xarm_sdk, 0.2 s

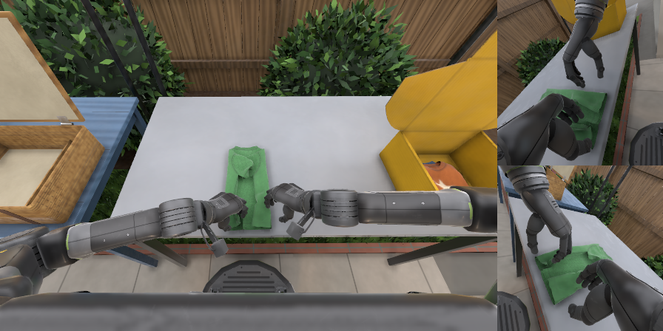R 295 -81 65, -6 15 -99, 80 60 4, 40, tips 15 19 125, 21 75 126, 4 74 125, -12 75 121, -28 76 109. L 272 41 50, -4 -11 -99, -73 68 -5, 39, tips 15 -20 124, 21 -74 126, 4 -74 125, -13 -75 122, -28 -76 109. Base. Head 0 54. Camera 71 0 632, 57 0 -82, 0 -100 0
right.set_servo_cartesian([294.8, -81.3, 65.3, 177.4, -8.9, 127.2])
right.set_gripper_position(352)
right.move_thumb(14.9, 19.5, 124.7)
right.move_index(20.9, 74.5, 125.9)
right.move_middle(4.0, 73.9, 125.3)
right.move_ring(-12.2, 75.1, 121.4)
right.move_little(-27.6, 76.3, 109.0)
left.set_servo_cartesian([271.8, 40.9, 50.1, -177.2, -6.0, -133.4])
left.set_gripper_position(347)
left.move_thumb(14.9, -19.6, 124.4)
left.move_index(20.8, -74.0, 125.6)
left.move_middle(4.4, -73.5, 124.8)
left.move_ring(-12.8, -74.7, 121.7)
left.move_little(-28.1, -76.1, 109.2)
base.move(0.0, 0.0, 0.0)
head.move(0.1, 54.4)

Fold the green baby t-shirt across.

right.set_servo_cartesian([283.9, -70.1, 57.8, 176.8, -9.8, 122.3])
right.set_gripper_position(351)
right.move_thumb(14.8, 19.6, 124.7)
right.move_ring(-12.3, 75.0, 121.4)
right.move_little(-27.5, 76.2, 109.0)
left.set_servo_cartesian([270.6, 42.2, 49.6, -177.0, -7.8, -126.4])
left.set_gripper_position(349)
left.move_thumb(15.0, -19.5, 124.4)
left.move_index(20.8, -74.5, 125.8)
left.move_middle(4.4, -73.6, 124.8)
left.move_ring(-12.7, -75.0, 122.0)
left.move_little(-28.0, -76.3, 109.2)
head.move(0.1, 54.3)
